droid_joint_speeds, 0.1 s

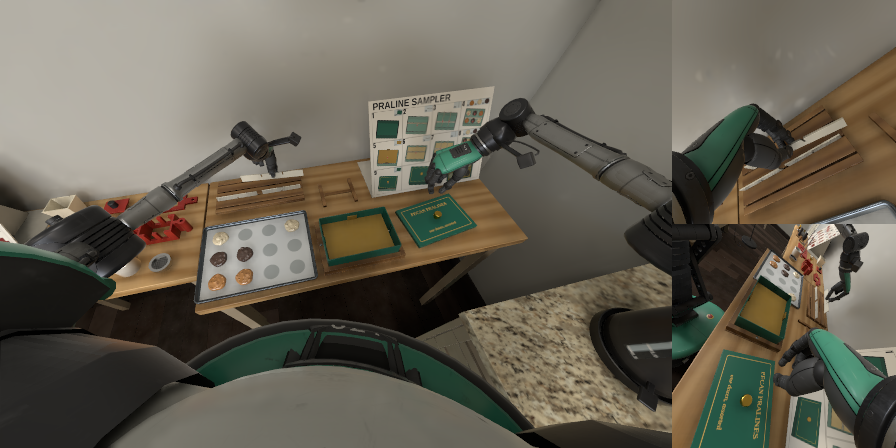R joints 70 37 -79 54 115 -79 -91, 532 -209 150, 0 -1 -100, -18 98 -1, 4, tips 15 34 125, 16 61 126, 6 44 74, -10 40 66, -21 39 59. L joints 40 39 -46 81 24 -66 54, 587 289 102, 0 1 -100, -93 -36 -1, 0, tips 14 -39 124, 24 -52 126, 6 -54 125, -9 -41 58, -21 -41 52. Torso joints 422. Base. Head 8 56. Camera 73 10 610, 56 8 -83, 14 -99 0

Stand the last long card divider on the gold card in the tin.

[0.00, 0.01, 0.00, 0.01, 0.00, 0.00, 0.00, 0.96, 0.000, 0.000, 0.000, 0.000, 0.000, 0.000, 0.000, 0.000, 0.000, 0.000, 0.000, 0.000, 0.000, 0.000, 0.000, -0.18, -0.16, -0.11, 0.56, -0.36, -0.46, 0.45, 1.00, 0.000, 0.000, 0.000, 0.000, 0.000, 0.000, 0.000, 0.000, 0.000, -0.010, -0.008, -0.004, 0.000, 0.000, 0.000, 0.000, 0.000, 0.000, 0.00, 0.00, 0.00]
